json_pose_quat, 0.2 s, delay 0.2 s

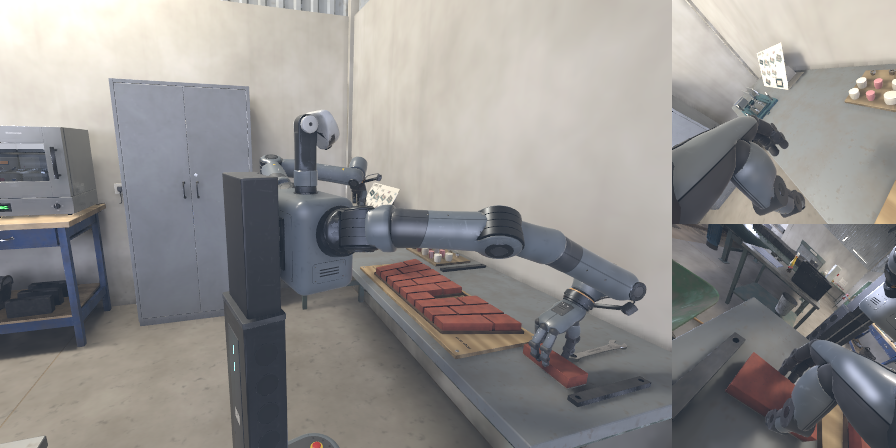R 480 -494 36, -2 1 -100, -96 29 2, 50, tips 17 13 124, 27 80 125, 6 80 125, -13 40 62. L 520 396 253, 1 0 -100, -57 -82 0, 64, tips 16 -6 123, 27 -87 125, 6 -87 125, -13 -40 67. Base. Camera -368 -863 530, 50 84 -22, 86 -51 1
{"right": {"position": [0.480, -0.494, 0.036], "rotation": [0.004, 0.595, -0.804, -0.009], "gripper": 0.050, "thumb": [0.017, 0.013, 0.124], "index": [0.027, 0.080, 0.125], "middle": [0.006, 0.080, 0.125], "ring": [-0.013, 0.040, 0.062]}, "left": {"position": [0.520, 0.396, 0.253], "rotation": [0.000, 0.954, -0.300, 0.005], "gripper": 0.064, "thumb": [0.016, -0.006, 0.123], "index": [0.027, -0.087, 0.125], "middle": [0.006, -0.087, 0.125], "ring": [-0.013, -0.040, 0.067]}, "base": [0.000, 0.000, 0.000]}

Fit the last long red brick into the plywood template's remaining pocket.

{"right": {"position": [0.480, -0.493, 0.044], "gripper": 0.036, "thumb": [0.018, 0.032, 0.121], "index": [0.026, 0.071, 0.124], "middle": [0.006, 0.070, 0.123], "ring": [-0.013, 0.041, 0.059]}, "left": {"position": [0.520, 0.396, 0.252], "thumb": [0.017, -0.006, 0.123], "index": [0.027, -0.088, 0.125], "middle": [0.006, -0.088, 0.125], "ring": [-0.013, -0.041, 0.066]}}
